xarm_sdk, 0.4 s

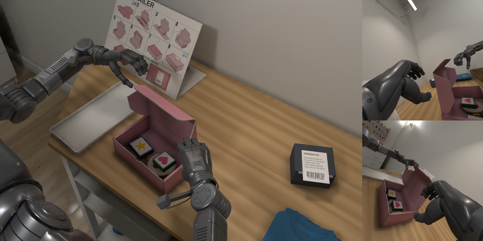R 425 -195 189, 30 48 -82, 50 66 57, 52, tips 15 13 125, 21 80 125, 4 80 125, -12 81 121, -28 83 109. L 559 145 204, 0 -87 -50, -37 46 -81, 52, tips 15 -13 125, 21 -80 125, 4 -81 125, -12 -81 122, -28 -83 109. Base. Camera -38 -626 1047, 49 46 -74, 68 -73 -1
right.set_servo_cartesian([425.0, -194.8, 189.4, 145.3, -2.5, 144.6])
right.set_gripper_position(462)
right.move_thumb(15.2, 13.3, 124.5)
right.move_index(20.6, 80.4, 125.1)
right.move_middle(4.2, 80.5, 125.2)
right.move_ring(-12.4, 80.9, 121.3)
right.move_little(-27.8, 83.0, 109.0)
left.set_servo_cartesian([559.0, 145.2, 203.7, -121.7, -18.6, -168.7])
left.set_gripper_position(462)
left.move_thumb(15.1, -13.2, 124.6)
left.move_index(21.3, -80.4, 125.0)
left.move_middle(4.3, -80.5, 124.9)
left.move_ring(-12.2, -81.0, 121.9)
left.move_little(-27.6, -82.8, 109.2)
base.move(0.0, 0.0, 0.0)

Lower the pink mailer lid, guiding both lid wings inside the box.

right.set_servo_cartesian([473.5, -195.9, 197.2, 135.5, -9.9, 156.6])
right.move_thumb(15.4, 13.1, 124.5)
right.move_index(20.4, 80.8, 125.0)
right.move_middle(4.1, 80.8, 125.2)
right.move_ring(-12.4, 81.0, 121.3)
right.move_little(-28.1, 82.5, 108.9)
left.set_servo_cartesian([559.2, 145.1, 203.5, -121.8, -18.7, -168.7])
left.set_gripper_position(465)
left.move_thumb(15.1, -13.5, 124.4)
left.move_index(21.2, -80.4, 125.0)
left.move_middle(4.5, -80.4, 125.3)
left.move_ring(-12.2, -80.8, 121.9)
left.move_little(-27.7, -82.6, 109.2)
base.move(0.0, -0.1, 0.0)
